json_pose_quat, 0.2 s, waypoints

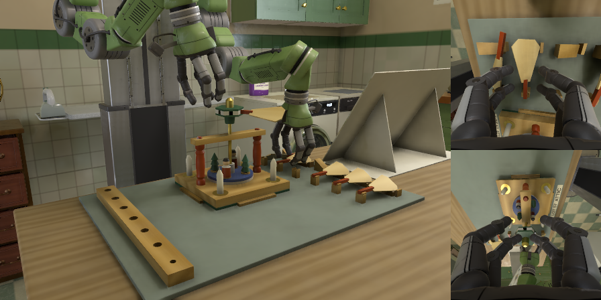R 443 -58 225, 0 26 -97, -100 0 0, 47, tips 18 -31 146, 18 32 147, -18 15 147, -18 -15 147. L 416 213 46, -14 7 -99, 99 -1 -14, 41, tips 18 28 147, 18 -28 147, -18 -28 147, -18 28 147. Base. Camera 1112 -437 309, -82 52 -25, 54 84 -1
{"right": {"position": [0.443, -0.058, 0.225], "rotation": [0.093, -0.701, 0.701, 0.091], "gripper": 0.047, "thumb": [0.018, -0.031, 0.146], "index": [0.018, 0.032, 0.147], "middle": [-0.018, 0.015, 0.147], "ring": [-0.018, -0.015, 0.147]}, "left": {"position": [0.416, 0.213, 0.046], "rotation": [0.072, -0.709, -0.701, 0.026], "gripper": 0.041, "thumb": [0.018, 0.028, 0.147], "index": [0.018, -0.028, 0.147], "middle": [-0.018, -0.028, 0.147], "ring": [-0.018, 0.028, 0.147]}, "base": [0.000, 0.000, 0.000]}

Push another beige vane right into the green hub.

{"right": {"thumb": [0.018, -0.032, 0.146], "index": [0.018, 0.031, 0.147]}, "left": {"position": [0.416, 0.213, 0.038], "rotation": [0.072, -0.710, -0.700, 0.024], "gripper": 0.040, "index": [0.018, -0.029, 0.147]}}
